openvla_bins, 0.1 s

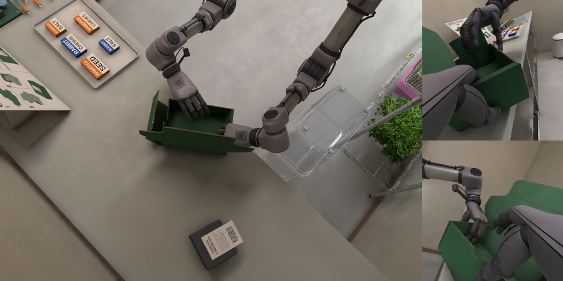R -44 -120 1101, 35 62 70, 44 55 -70, 80, tips 15 1 125, 25 95 126, 5 95 125, -15 96 122, -38 94 107. L 62 -31 1169, -27 4 96, 95 20 25, 10, tips 16 -38 122, 22 -62 126, 5 -63 124, -12 -63 121, -32 -64 109. Base. Camera 1961, 13 -30 -95

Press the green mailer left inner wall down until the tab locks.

128 126 129 128 128 128 215 128 128 128 128 128 128 128 128 128 128 128 128 128 128 128 128 128 128 128 128 128 0 128 128 128 128 128 128 128 128 128 128 128 128 128 128 128 128 128 128
